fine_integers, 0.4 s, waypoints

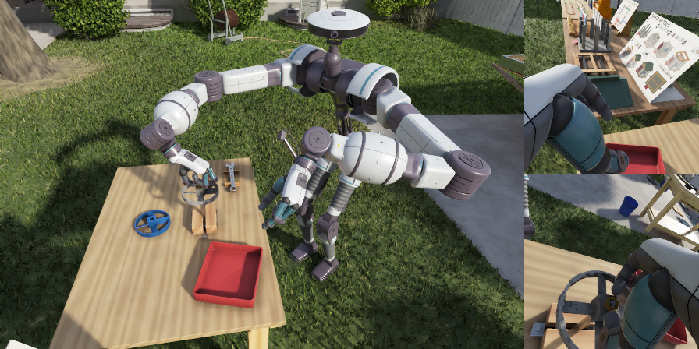R 787 9 1059, 1 -2 -100, -62 79 -2, 15, tips 24 33 133, 27 83 136, 9 55 85. L 758 361 1168, 55 -34 -77, -52 -86 1, 34, tips 21 -20 153, 22 -95 154, 8 -54 93. Base. Camera 1174 859 1786, -51 -63 -59, -78 62 1
78709,876,105868,10225,-29686,325,1513,2360,3302,13322,2698,8253,13551,851,5457,8468,75842,36132,116773,26836,-7424,9747,3387,2143,-2029,15330,2176,-9473,15449,848,-5439,9341,0,0,0

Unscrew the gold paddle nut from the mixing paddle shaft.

78787,476,106179,-2325,-31397,-44,1326,2444,3381,13347,2656,8266,13541,851,5457,9168,75794,36158,116796,26947,-7366,9688,3393,2170,-2009,15328,2157,-9544,15447,807,-5482,9372,-17,-3,1
